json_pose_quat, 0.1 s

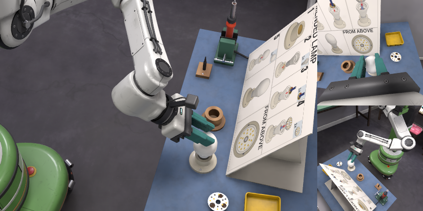R 732 88 134, 73 20 -65, 26 -97 0, 29. Camera 823 -537 1126, -19 55 -82, 95 32 0
{"arm": {"position": [0.732, 0.088, 0.134], "rotation": [0.054, -0.902, -0.119, -0.412], "gripper": 0.029}}

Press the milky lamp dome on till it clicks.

{"arm": {"position": [0.732, 0.088, 0.128], "rotation": [0.055, -0.906, -0.119, -0.401], "gripper": 0.028}}
